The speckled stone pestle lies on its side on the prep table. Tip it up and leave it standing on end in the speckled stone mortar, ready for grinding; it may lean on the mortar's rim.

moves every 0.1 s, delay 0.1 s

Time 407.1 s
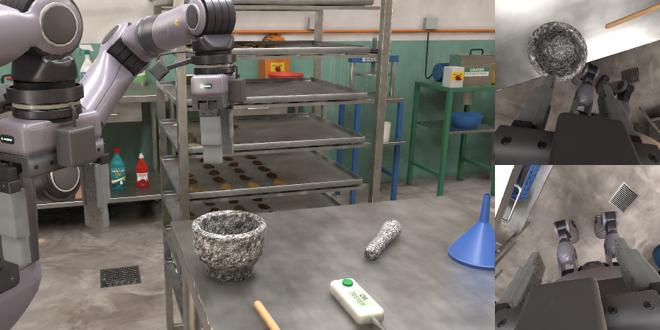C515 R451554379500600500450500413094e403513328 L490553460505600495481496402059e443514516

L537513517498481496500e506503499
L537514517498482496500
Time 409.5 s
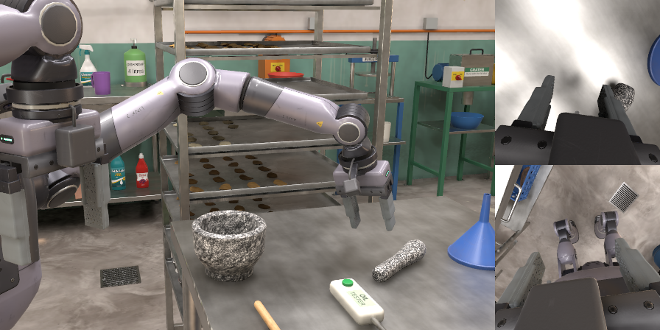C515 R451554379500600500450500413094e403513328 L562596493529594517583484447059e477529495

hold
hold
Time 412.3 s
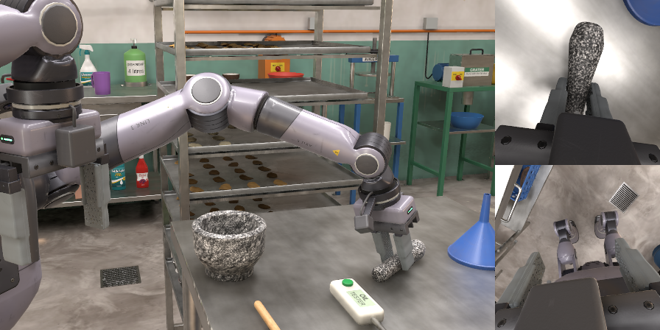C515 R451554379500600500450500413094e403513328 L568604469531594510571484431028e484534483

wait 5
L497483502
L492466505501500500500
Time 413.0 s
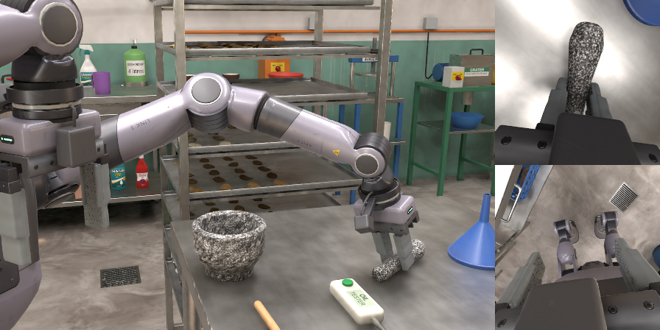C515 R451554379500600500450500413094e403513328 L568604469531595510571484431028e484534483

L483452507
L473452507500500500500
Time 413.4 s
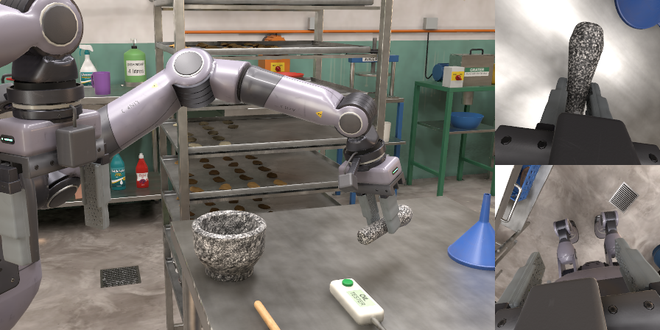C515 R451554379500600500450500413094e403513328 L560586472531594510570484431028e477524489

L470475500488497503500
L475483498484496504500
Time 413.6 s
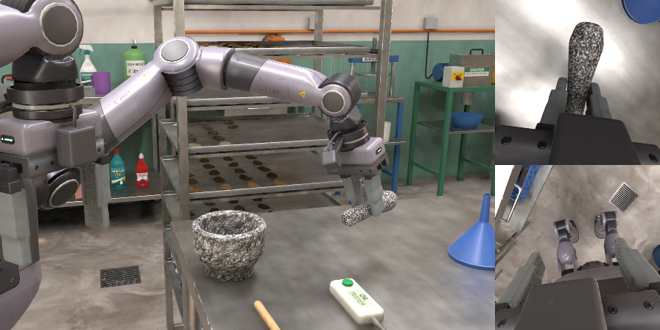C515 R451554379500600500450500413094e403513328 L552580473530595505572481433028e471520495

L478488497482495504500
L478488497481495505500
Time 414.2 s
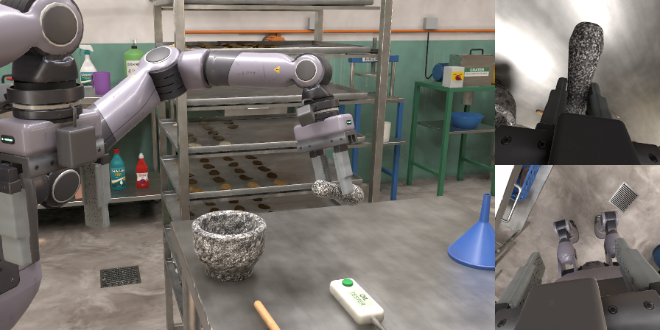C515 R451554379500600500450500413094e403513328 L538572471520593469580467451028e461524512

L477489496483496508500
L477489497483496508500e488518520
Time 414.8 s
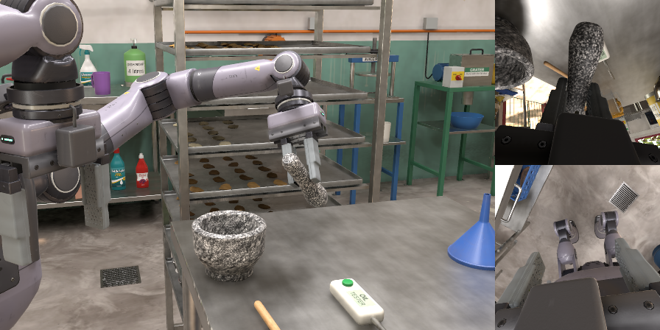C515 R451554379500600500450500413094e403513328 L523566469507578438590468470028e454537525

L475491496484498511500
L475491497484499511500
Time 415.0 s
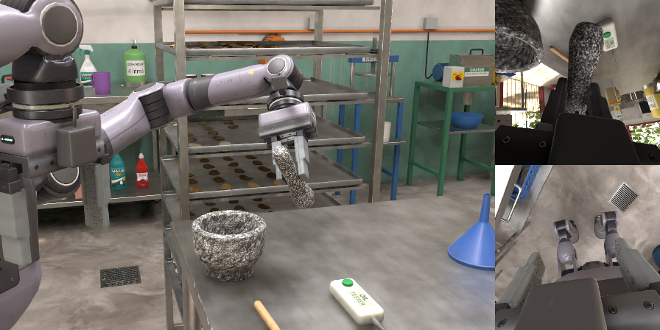C515 R451554379500600500450500413094e403513328 L518564468503571429593472475028e451543529

L475492498484499511500
L475492498484499511500
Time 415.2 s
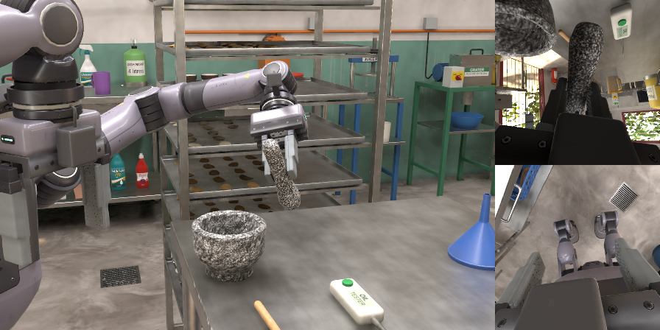C515 R451554379500600500450500413094e403513328 L513562467497562422595477479028e448545531

L475493498485500511500
L475494497485500512500
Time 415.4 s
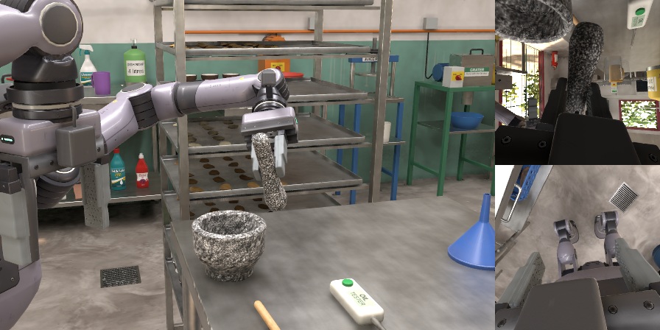C515 R451554379500600500450500413094e403513328 L507561467493552415597483482028e444544532

L475495497485501512500
L475496498486501512500
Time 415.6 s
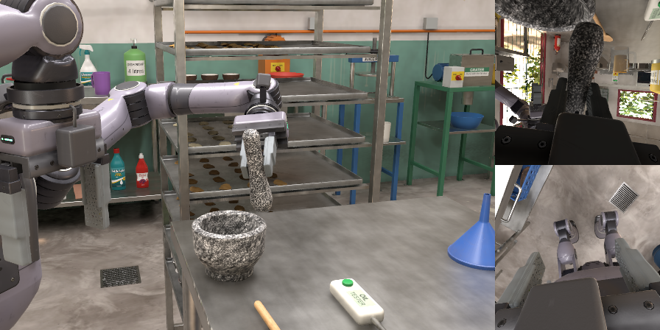C515 R451554379500600500450500413094e403513328 L502560466489542410598490483028e440543534

L476498499488501510500
L479500499492501508500
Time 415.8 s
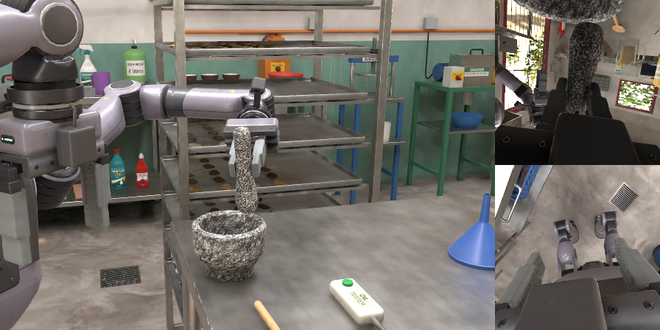C515 R451554379500600500450500413094e403513328 L497559466485532406598497483028e436542535

L488501499496501504500
L496500499
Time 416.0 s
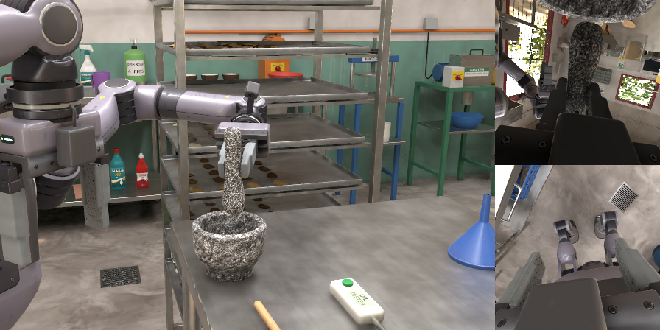C515 R451554379500600500450500413094e403513328 L493560466483526405598501482028e433541535

hold
hold
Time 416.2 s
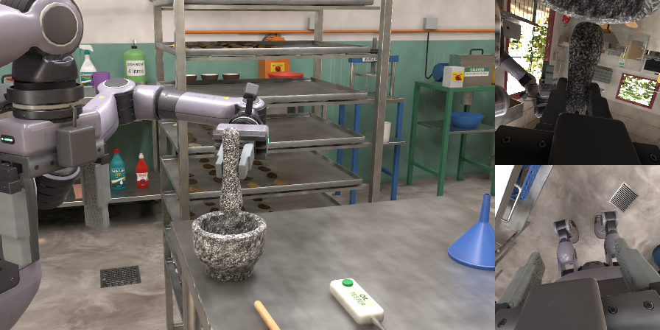C515 R451554379500600500450500413094e403513328 L493560466483526405598501482028e432541535

L498514501499500500500
L497528502
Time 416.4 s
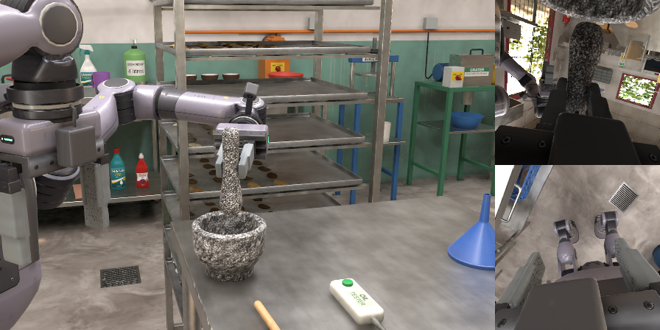C515 R451554379500600500450500413094e403513328 L493560466483526405598500482028e432541535

L497537502
L498539502
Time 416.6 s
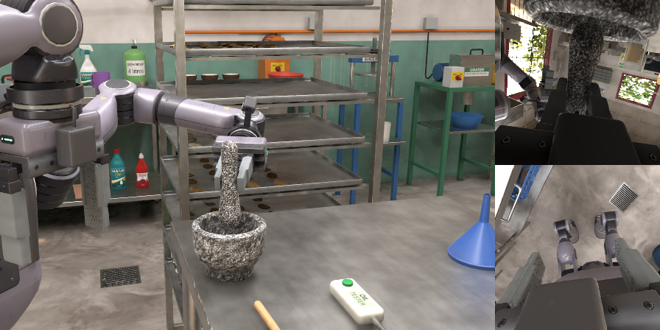C515 R451554379500600500450500413094e403513328 L492567466483525405598500482028e432542536

L499533501
L500524500
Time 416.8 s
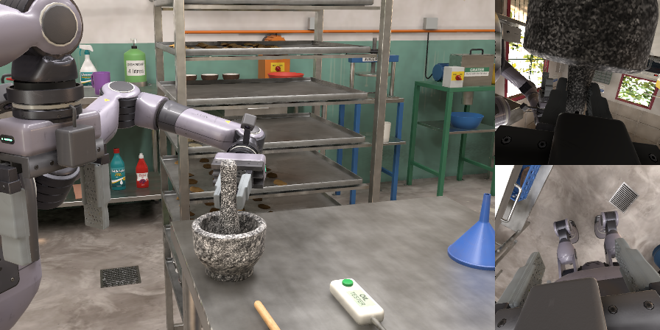C515 R451554379500600500450500413094e403513328 L492576466483525405598501482028e433543536

L500515500
L500511500
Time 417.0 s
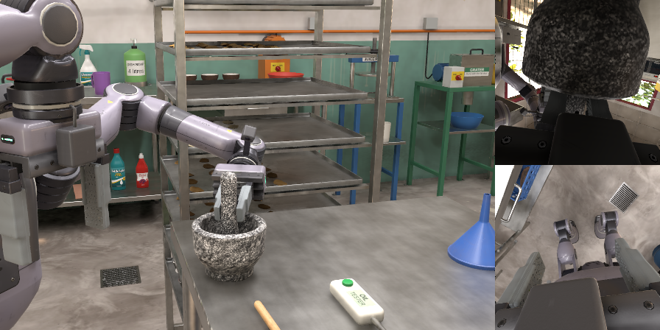C515 R451554379500600500450500413094e403513328 L492580466483525405598500482028e434544536

L500506500
hold
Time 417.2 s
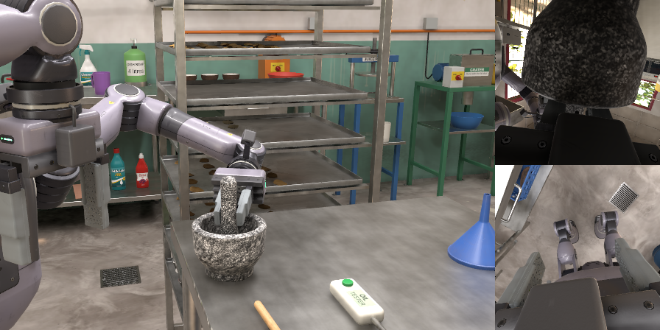C515 R451554379500600500450500413094e403513328 L492581466483524404598500482028e435545536

hold
L500502500
L500501500501501500524
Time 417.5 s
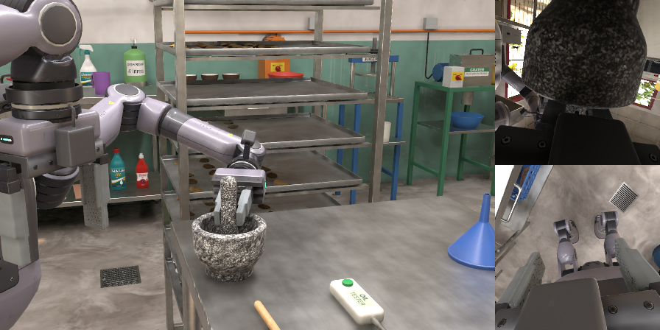C515 R451554379500600500450500413094e403513328 L492581466483524404598500482028e435545536

L500500500
hold
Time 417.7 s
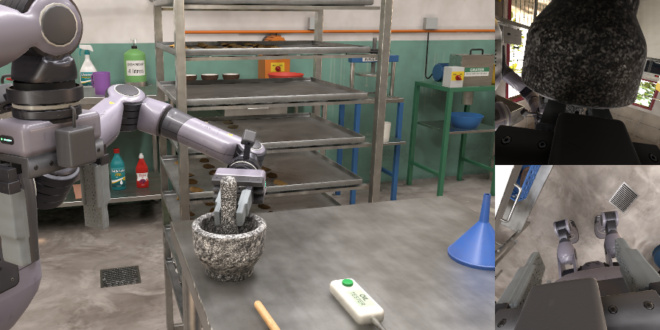C515 R451554379500600500450500413094e403513328 L492581466482524405598500482028e435545536

hold
hold
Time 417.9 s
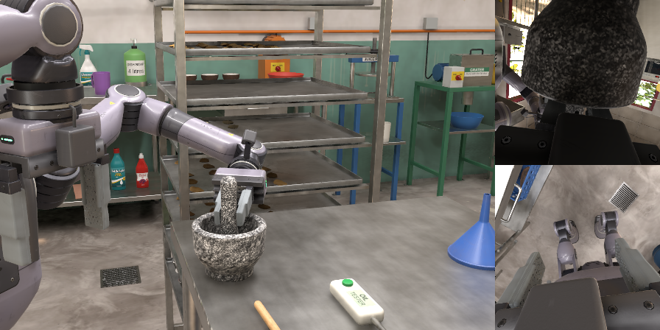C515 R451554379500600500450500413094e403513328 L492581466482524405598500481029e435545536

hold
hold
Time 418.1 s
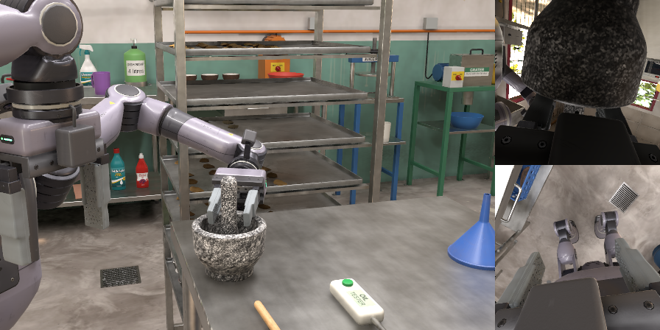C515 R451554379500600500450500413094e403513328 L492581466482524405598500481052e435545536

L500496503
L501490508500499500540
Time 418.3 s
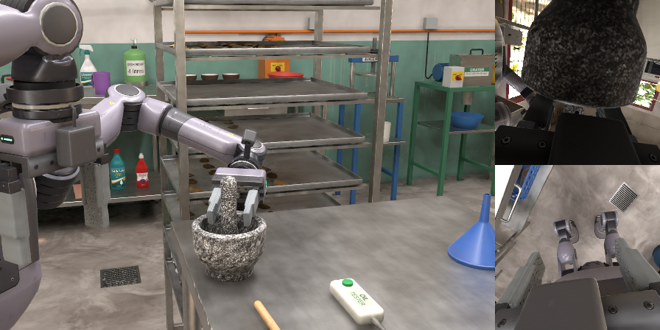C515 R451554379500600500450500413094e403513328 L492581466482525405598500481052e435545536

L503482516500499500540
L504476522500500501512
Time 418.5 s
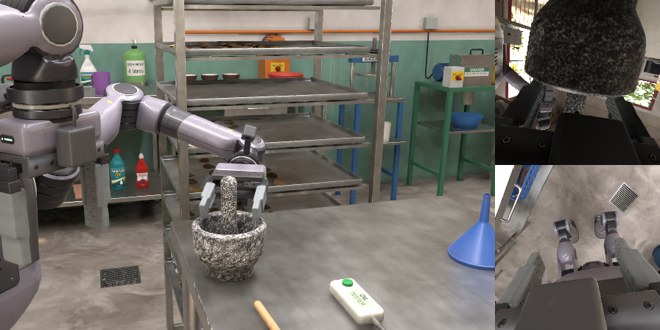C515 R451554379500600500450500413094e403513328 L492578469483525405598500482092e434544536

L505472527
L506472529
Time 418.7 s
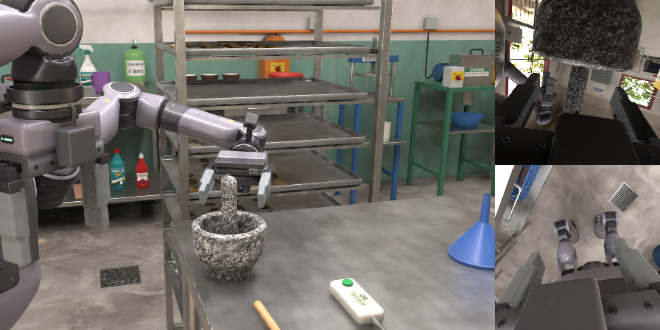C515 R451554379500600500450500413094e403513328 L493573474482525405598501482094e433543536

L505473528
L504477525
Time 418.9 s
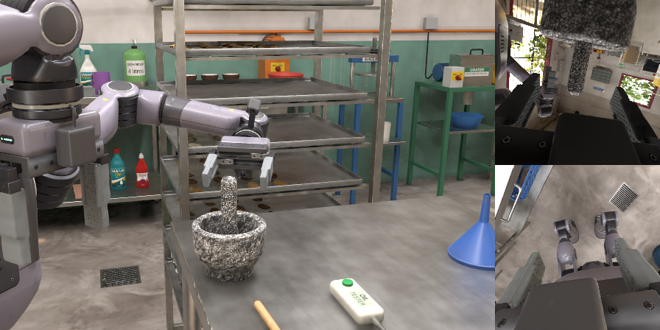C515 R451554379500600500450500413094e403513328 L495567480482525405598501482094e433543536

L503487514
L501496505
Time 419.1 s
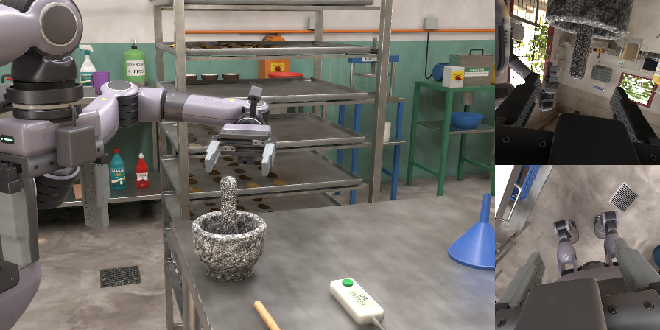C515 R451554379500600500450500413094e403513328 L495562485482525405598501482094e433543536

L500500500e501497499
hold
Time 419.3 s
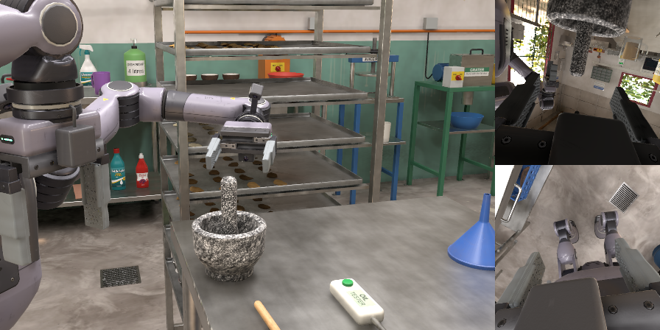C515 R451554379500600500450500413094e403513328 L495562485482525405598501482094e433543536

hold
hold
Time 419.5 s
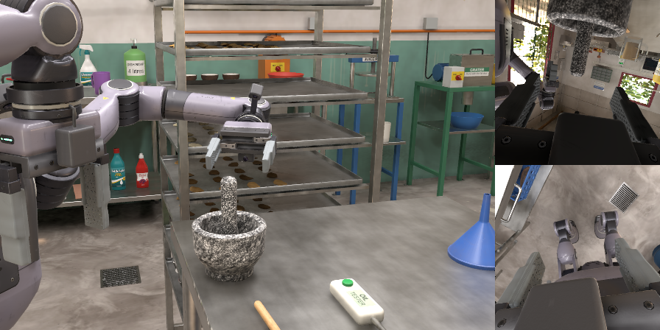C515 R451554379500600500450500413094e403513328 L495562485482525405598501482094e433542535

hold
hold
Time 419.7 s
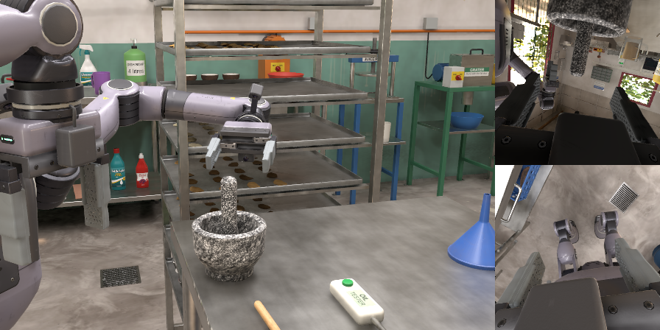C515 R451554379500600500450500413094e403513328 L495562485482525405598501482094e433542535

hold
hold
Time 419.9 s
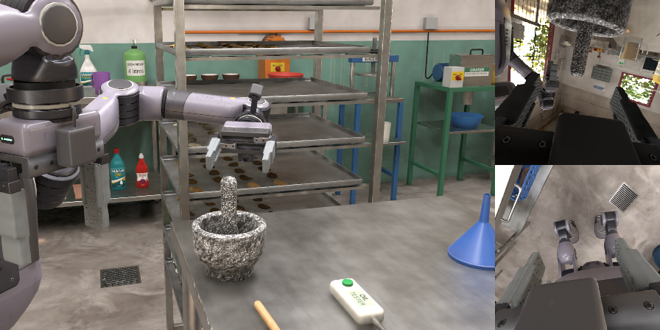C515 R451554379500600500450500413094e403513328 L495562485482525405598501482094e433542535

hold
hold
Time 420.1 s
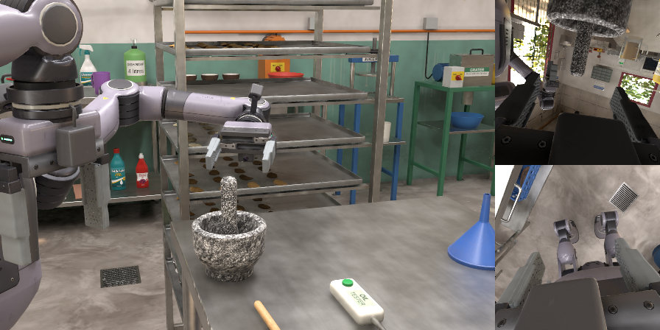C515 R451554379500600500450500413094e403513328 L495562485482525405598501482094e433542535

done
